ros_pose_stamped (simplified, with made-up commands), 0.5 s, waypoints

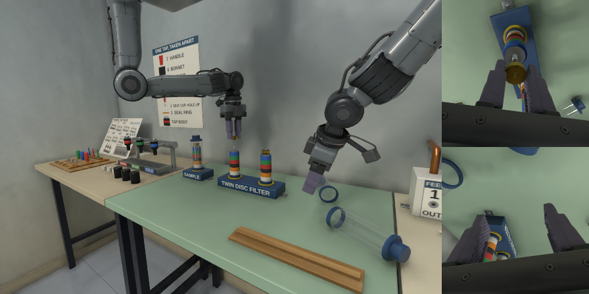R 211 -243 924, 26 33 -91, -96 -1 -28, 72. L 338 93 1010, 0 0 -100, 90 -43 0, 27. Base. Camera -367 -381 1130, 78 60 -19, 60 -80 -4
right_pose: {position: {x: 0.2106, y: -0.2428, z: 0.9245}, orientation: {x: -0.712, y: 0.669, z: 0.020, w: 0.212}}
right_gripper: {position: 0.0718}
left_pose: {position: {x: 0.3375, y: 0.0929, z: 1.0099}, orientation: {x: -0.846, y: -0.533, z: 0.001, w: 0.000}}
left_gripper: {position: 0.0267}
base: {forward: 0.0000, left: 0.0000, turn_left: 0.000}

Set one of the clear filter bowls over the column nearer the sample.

right_pose: {position: {x: 0.1881, y: -0.3203, z: 0.9068}, orientation: {x: -0.579, y: 0.772, z: 0.093, w: 0.244}}
left_pose: {position: {x: 0.3373, y: 0.0932, z: 1.0097}, orientation: {x: -0.446, y: -0.895, z: -0.002, w: 0.001}}
left_gripper: {position: 0.0000}
base: {forward: 0.0007, left: -0.0005, turn_left: 0.000}
